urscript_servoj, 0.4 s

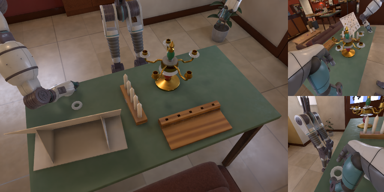R joints 80 61 -113 76 134 -80 -87, 407 -451 29, -61 -5 -79, -9 100 1, 35, tips 22 20 144, 22 97 146, 9 55 92. L joints 89 103 -98 119 122 -47 -37, 387 447 262, -22 -26 -94, -78 63 0, 40, tips 22 -16 146, 22 -99 147, 8 -54 93. Torso joints 550. Base. Camera 1267 -291 941, -58 20 -79, 32 95 0
servoj([1.3888, 1.0724, -1.9782, 1.3325, 2.3403, -1.3929, -1.5163]) # right
rq_move(179) # right
set_thumb([0.022, 0.020, 0.144]) # right
set_index([0.022, 0.097, 0.146]) # right
set_middle([0.009, 0.055, 0.092]) # right
servoj([1.5523, 1.7896, -1.7183, 2.0776, 2.1367, -0.8241, -0.6383]) # left
rq_move(169) # left
set_thumb([0.022, -0.016, 0.146]) # left
set_index([0.022, -0.099, 0.147]) # left
set_middle([0.008, -0.054, 0.093]) # left
set_torso([0.550])
set_base([0.000, 0.000, 0.0000])

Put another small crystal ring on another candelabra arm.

servoj([1.3552, 1.0504, -1.9694, 1.2971, 2.3402, -1.3759, -1.5401]) # right
rq_move(183) # right
set_thumb([0.023, 0.021, 0.141]) # right
set_index([0.023, 0.095, 0.143]) # right
set_middle([0.008, 0.054, 0.092]) # right
set_index([0.022, -0.100, 0.148]) # left
set_base([0.000, 0.000, 0.0002])
